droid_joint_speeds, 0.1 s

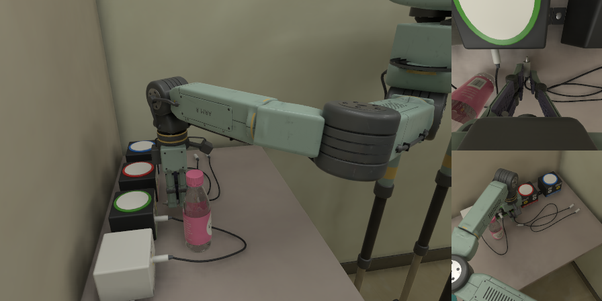R joints -38 98 90 97 82 89 127, 745 -97 55, 1 0 -100, -11 -99 0, 11. Torso joints 589. Base. Camera 792 509 464, -24 -87 -43, -96 27 -1

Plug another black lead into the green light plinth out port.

[0.00, 0.00, 0.00, 0.00, 0.00, 0.00, 0.00, 1.00, 0.000, 0.000, 0.000, 0.00]
